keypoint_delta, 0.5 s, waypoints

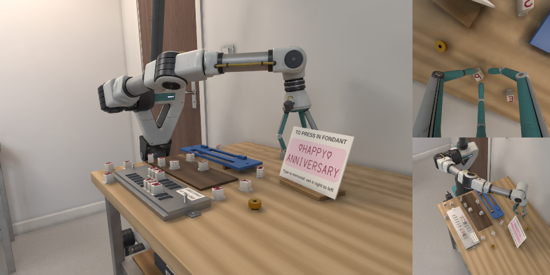R 288 234 860, 12 99 0, -46 6 88, 39, tips 0 -26 199, 22 13 199, -22 13 200. Camera 268, -1 19 98, 100 4 0

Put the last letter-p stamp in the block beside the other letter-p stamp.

R500508500496501505502500494t500505500i497497500m504497500
